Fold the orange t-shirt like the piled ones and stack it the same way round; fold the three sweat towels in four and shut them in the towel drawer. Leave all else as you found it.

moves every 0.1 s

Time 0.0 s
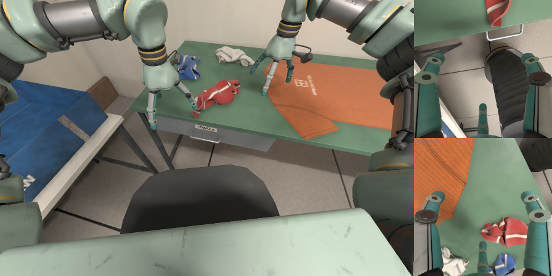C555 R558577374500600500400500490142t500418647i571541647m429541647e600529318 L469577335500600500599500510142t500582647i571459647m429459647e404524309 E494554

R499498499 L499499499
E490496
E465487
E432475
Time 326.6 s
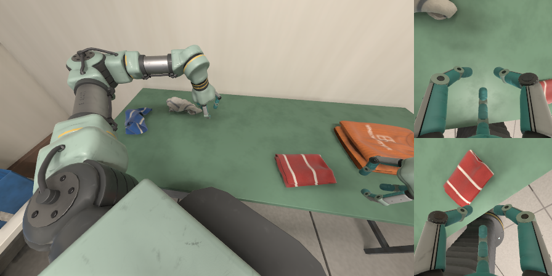C548 R612591291504594534525532409044t500470646i526515647m474515647e636535205 L500596380520593530586469540046t500531647i526484647m474485647e420542349 E536548

L460510532504496503500
L458510534504496503500
L456511536504496504500
L454512536504496504500
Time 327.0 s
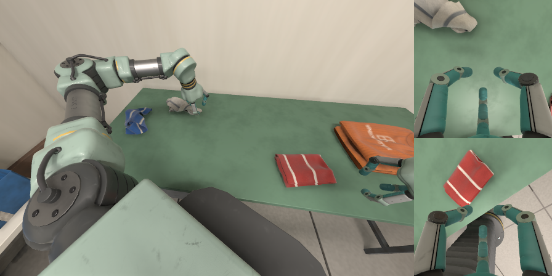C548 R612591291504594534525532409044t500470646i526515647m474515647e636535205 L486600392515593534586471542046t500531647i526484647m474485647e413544345 E536548

L453512537504495504500
L452512538504495503500
L452512538504496503500
L452511538504496503500
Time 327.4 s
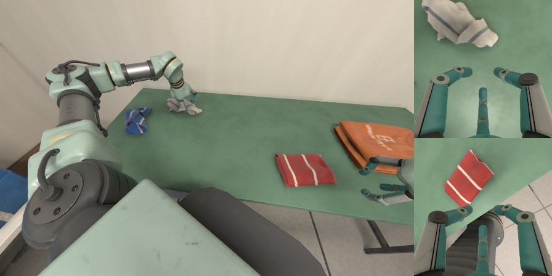C548 R612591291504594534525532409044t500470646i526515647m474515647e636535205 L470604405510592538585472545046t500531647i526484647m474485647e407547342 E536548

L453511538504496503500e494504496
L454511537504496503500e496502497
L456510535504496504500
L458510533505496504500
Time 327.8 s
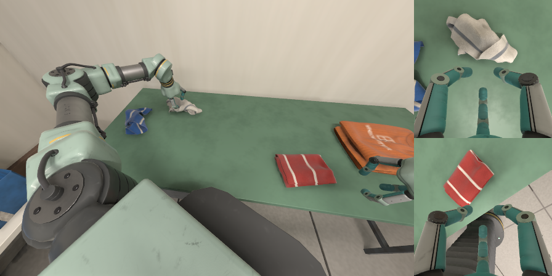C548 R612591291504594534525532409044t500470646i526515647m474515647e636535205 L455608417505591542584473548046t500531647i526484647m474485647e405549340 E536548

L461509531505495504500
L464508529504495503500
L468507525504496503500
L471506522504496503500
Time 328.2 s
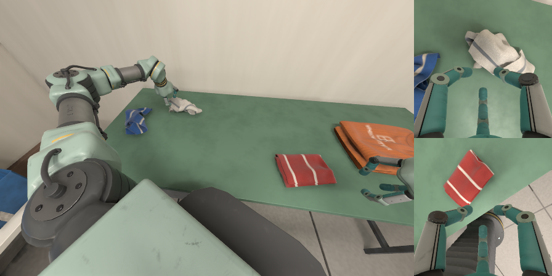C548 R612591291504594534525532409044t500470646i526515647m474515647e636535205 L443612427499589546582474551046t500531647i526484647m474485647e405550341 E536548

L476505518504496504500
L481504515504496504500
L488501509
L494500504502498501500
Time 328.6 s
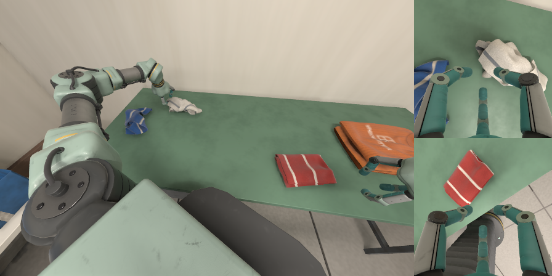C548 R612591291504594534525532409044t500470646i526515647m474515647e636535205 L437613432494587549581475553046t500531647i526484647m474485647e407551342 E536548

hold
hold
hold
L500498498
hold
hold
L501498498
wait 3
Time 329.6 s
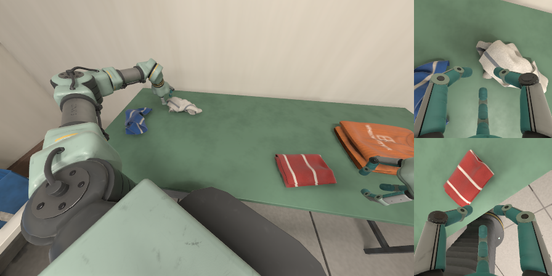C548 R612591291504594534525532409044t500470646i526515647m474515647e636535205 L437613432494587549581475554046t500531647i526484647m474485647e407551342 E536548

L499499499501505499500
L497501501502509498500
L495504502503513497500
L495505504503514497500
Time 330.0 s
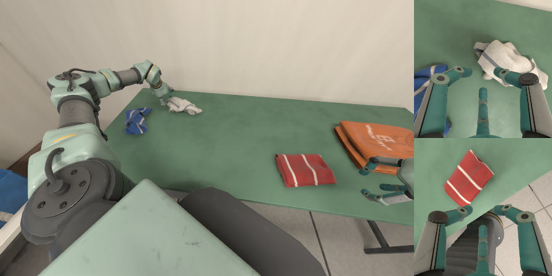C548 R612591291504594534525532409044t500470646i526515647m474515647e636535205 L436615433501586551585472545046t500531647i526484647m474485647e405552341 E536548

L494507505503515497500
L494507506503514496500
L493508506503514496500
L493508506503514496500
